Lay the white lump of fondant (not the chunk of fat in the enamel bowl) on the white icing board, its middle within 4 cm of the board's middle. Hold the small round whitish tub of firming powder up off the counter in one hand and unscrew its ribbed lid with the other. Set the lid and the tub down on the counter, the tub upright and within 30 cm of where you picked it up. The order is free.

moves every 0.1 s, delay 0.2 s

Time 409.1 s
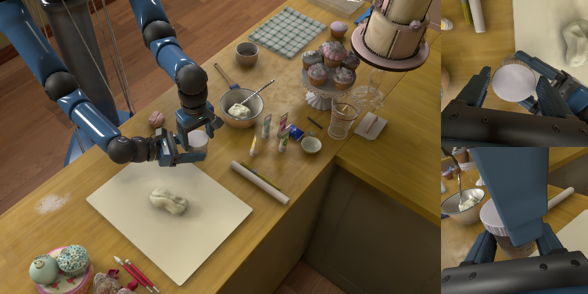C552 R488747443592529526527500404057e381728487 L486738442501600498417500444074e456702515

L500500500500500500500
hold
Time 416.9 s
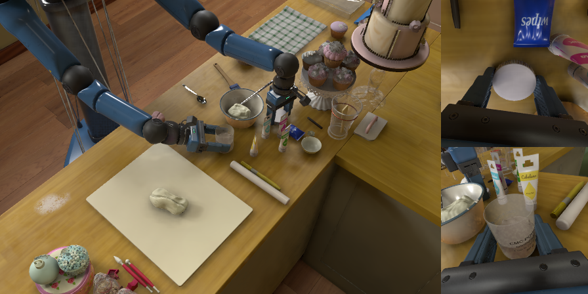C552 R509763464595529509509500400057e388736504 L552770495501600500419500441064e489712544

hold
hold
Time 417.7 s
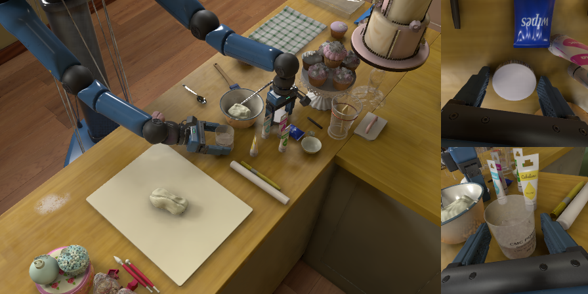C552 R508763464595529509509500400080e387736504 L552770495500600500419500441077e489712544

R473488498 L499474500
R471480498 L499467500
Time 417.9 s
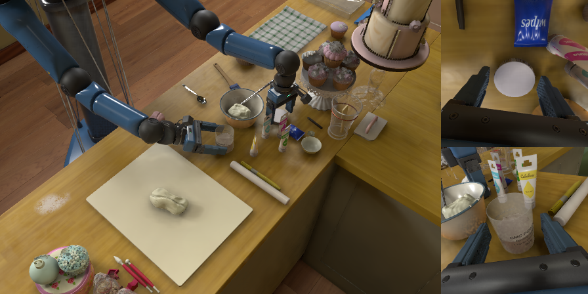C552 R505761463595529509509500400080e385739505 L553767495500600500419500441077e489712544

R473474498 L500463501
R478475499 L500468501
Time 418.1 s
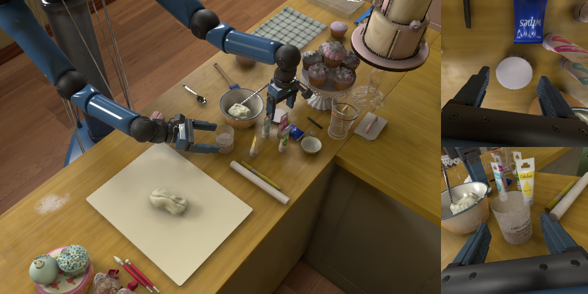C552 R497757462595529509509500400080e378746506 L552759494501600500419500441077e490710544

R484480499 L499476501
R492488500 L499488500
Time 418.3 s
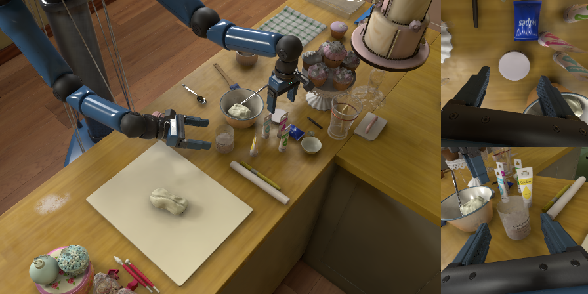C552 R492753462595529509509500400080e376747507 L552752495501600500419501441077e490709544

L500496500
hold
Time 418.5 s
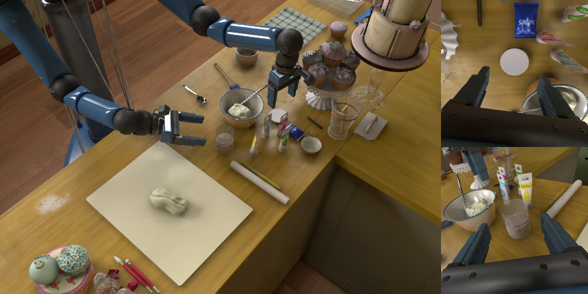C552 R489748462595529509509500400080e374749507 L552748495501600500419500441077e491707543

hold
hold
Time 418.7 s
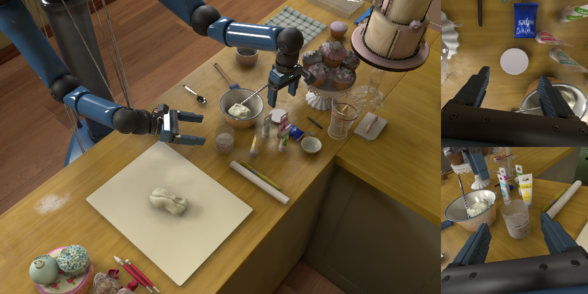C552 R489748462595529509509500400080e374749507 L552748495501600500419500441077e491707543

hold
hold
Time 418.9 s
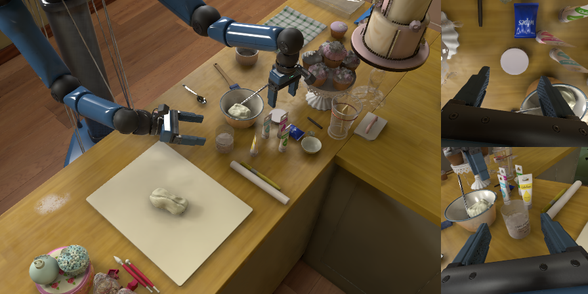C552 R489748462595529509509500400080e374749507 L552748495500600500419500441077e491707543

hold
hold
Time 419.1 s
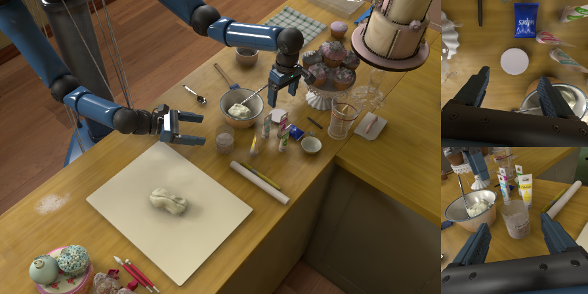C552 R489748462595529509509500400080e374749507 L552748495500600500419500441077e491707543

hold
hold
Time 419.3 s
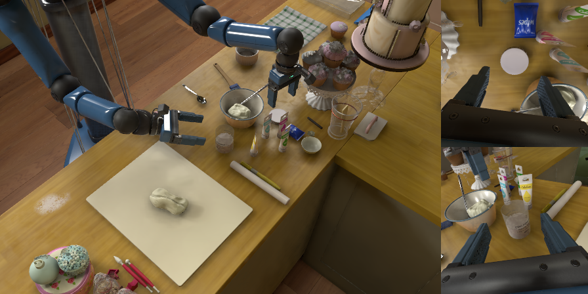C552 R489748462595529509509500400080e374749507 L552748495500600500419500441077e491707543

hold
hold
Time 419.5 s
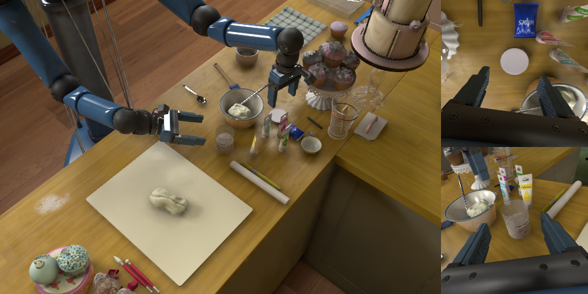C552 R489748462595529509509500400080e374749507 L552748495500600500419500441077e491707543

done
